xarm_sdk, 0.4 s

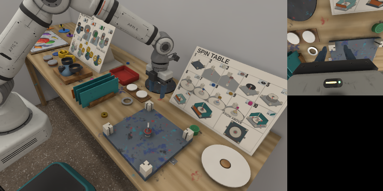R 510 -409 966, -1 1 -100, -22 -98 0, 56. Base. Camera -61 -725 1443, 66 44 -61, 58 -81 4
arm.set_servo_cartesian([510.2, -409.1, 966.0, -179.8, 0.6, -12.6])
arm.set_gripper_position(433)
base.move(0.0, 0.0, 0.0)

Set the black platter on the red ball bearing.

arm.set_servo_cartesian([602.7, -371.8, 947.8, -179.7, 0.4, -12.6])
base.move(0.1, 0.0, 0.0)
